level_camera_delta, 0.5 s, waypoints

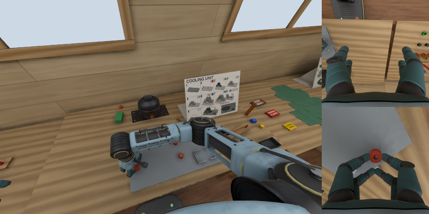R -133 571 161, 1 100 0, -39 0 -92, 20, tips 19 -17 130, 19 19 131, -19 5 126, -19 -7 127. L -455 328 13, 1 100 -1, -96 0 -28, 112, tips 19 66 131, 19 -66 131, -19 -66 131, -19 66 131. Base. Camera 618, 0 72 70, 100 0 0

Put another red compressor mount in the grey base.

R500514499500500500485t500512496i500480492m500494497r500505497 L500500500m500500500r500500500 B500500500
